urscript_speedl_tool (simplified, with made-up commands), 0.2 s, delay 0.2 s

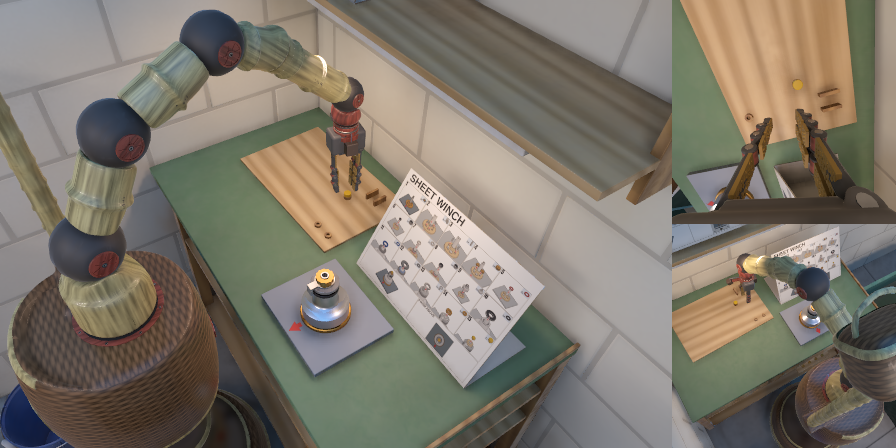R 24 982 1097, 0 100 -1, 93 1 36, 38. Base. Camera 1104, 0 72 69, 100 0 0

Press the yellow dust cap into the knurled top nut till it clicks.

speedl(in_tool([0.064, 0.034, 0.101, 0.00, 0.00, 0.00]), a=5)
rq_move(182)
set_base([0.000, 0.000, 0.00])
